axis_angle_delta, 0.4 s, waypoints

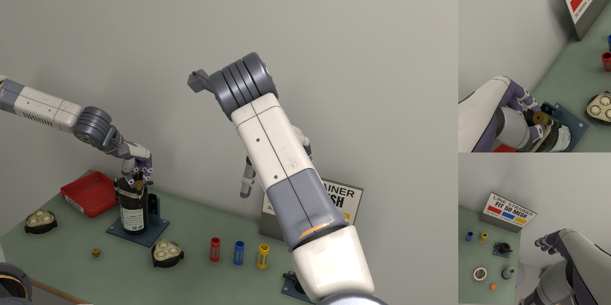R 513 -215 474, 0 0 -100, 100 0 0, 96, tips 15 -12 123, 21 106 124, 4 106 125, -13 107 122, -28 104 102. L 567 231 207, -1 0 -100, -100 7 1, 6, tips 14 -33 123, 19 -62 125, 7 -45 63, -10 -43 56, -22 -42 51. Camera 13 -544 875, 66 55 -52, 67 -74 6

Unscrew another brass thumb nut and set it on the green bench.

right position: 0.0 -0.1 0.0; rotation: 1.00 0.01 -0.10 0.1
left position: 0.1 -0.3 0.0; rotation: 0.00 -0.01 1.00 54.4; gripper: 0.0; thumb: 0.7 -1.6 -0.6; index: 0.0 1.7 -0.6; middle: 0.0 0.0 0.0; ring: 0.0 0.0 0.0; little: 0.0 0.0 0.0
